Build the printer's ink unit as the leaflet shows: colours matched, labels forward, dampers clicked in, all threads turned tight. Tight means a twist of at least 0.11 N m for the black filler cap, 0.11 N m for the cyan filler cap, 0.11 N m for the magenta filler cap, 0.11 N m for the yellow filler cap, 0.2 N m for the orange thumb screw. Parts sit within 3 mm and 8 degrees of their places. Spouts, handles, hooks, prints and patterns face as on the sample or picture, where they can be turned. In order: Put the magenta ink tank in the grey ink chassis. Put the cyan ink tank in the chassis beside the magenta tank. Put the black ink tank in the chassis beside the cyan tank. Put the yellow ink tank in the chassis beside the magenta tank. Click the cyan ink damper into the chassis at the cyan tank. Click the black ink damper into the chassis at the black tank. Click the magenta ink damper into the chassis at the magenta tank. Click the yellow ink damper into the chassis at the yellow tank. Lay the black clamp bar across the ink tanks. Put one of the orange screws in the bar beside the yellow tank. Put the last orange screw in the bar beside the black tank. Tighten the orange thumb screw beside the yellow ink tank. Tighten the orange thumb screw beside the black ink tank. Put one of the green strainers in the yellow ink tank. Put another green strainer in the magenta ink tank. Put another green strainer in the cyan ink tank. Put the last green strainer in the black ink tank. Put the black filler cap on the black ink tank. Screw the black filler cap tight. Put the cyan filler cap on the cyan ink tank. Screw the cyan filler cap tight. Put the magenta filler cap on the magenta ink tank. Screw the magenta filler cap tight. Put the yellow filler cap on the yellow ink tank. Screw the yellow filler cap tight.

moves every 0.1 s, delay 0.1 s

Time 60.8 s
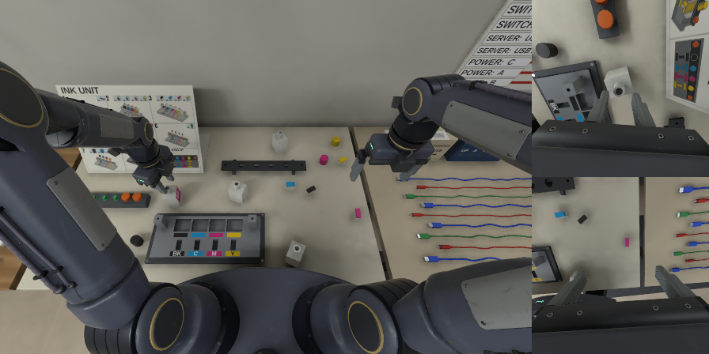C558 R567629332500600500600500501110e580539262 L425668347500600500525500597036e429548299 E500557

L498519499
L499512499
L500505499
hold
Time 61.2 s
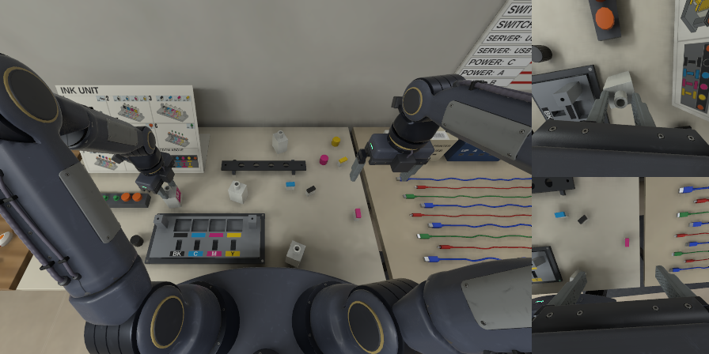C558 R567629332500600500600500501110e580539262 L425673347500600500525500597036e428550302 E500557

L500500499501500500464
hold
hold
hold
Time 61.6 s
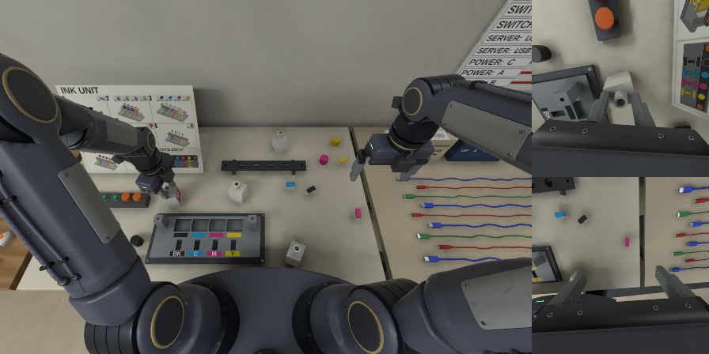C558 R567629332500600500600500501110e580539262 L425673347500600501525499597036e428550302 E500557

hold
hold
hold
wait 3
L500494499
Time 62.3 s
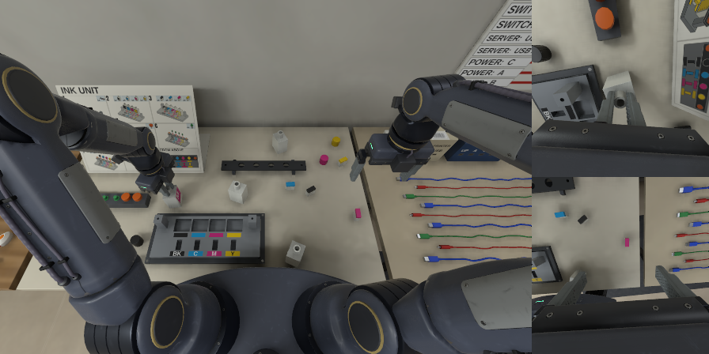C558 R567629332500600500600500501110e580539262 L425673347500600500525500597018e428550302 E500557

L500488499500504500500
L501490499500523501500
L501497499500544501500
L500501499499555500500
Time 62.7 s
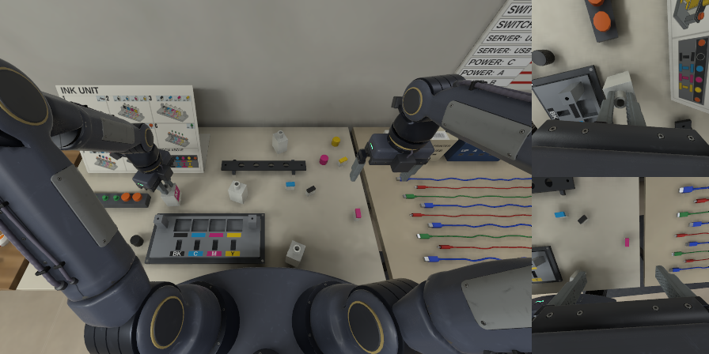C558 R567629332500600500600500501110e580539262 L425669347499600500546500589018e426549299 E500557

L500500499499554500500
L501495498500537500500
L505490496501519500500
L515488491500513500500
